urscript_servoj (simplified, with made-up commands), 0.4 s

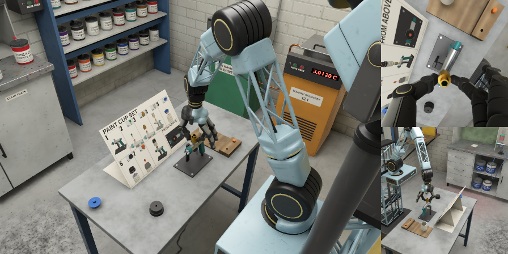R joints -6 25 -28 122 19 38 120, 567 -168 181, 0 0 -100, -92 -40 0, 23, tips 0 -24 175, 30 95 176, 0 22 178, -30 95 176. Torso joints 500. Base. Camera -54 656 1064, 48 -62 -62, -78 -63 2
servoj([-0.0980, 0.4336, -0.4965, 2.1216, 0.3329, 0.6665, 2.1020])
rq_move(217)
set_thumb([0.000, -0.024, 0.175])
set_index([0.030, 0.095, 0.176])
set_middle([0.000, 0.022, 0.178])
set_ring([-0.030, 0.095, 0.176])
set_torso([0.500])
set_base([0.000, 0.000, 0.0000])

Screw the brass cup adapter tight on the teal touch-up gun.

servoj([-0.0990, 0.4333, -0.4988, 2.1209, 0.3348, 0.6664, 2.1108])
rq_move(211)
set_thumb([0.000, -0.027, 0.176])
set_middle([0.000, 0.024, 0.177])
set_ring([-0.030, 0.094, 0.176])
set_base([0.000, 0.000, 0.0001])
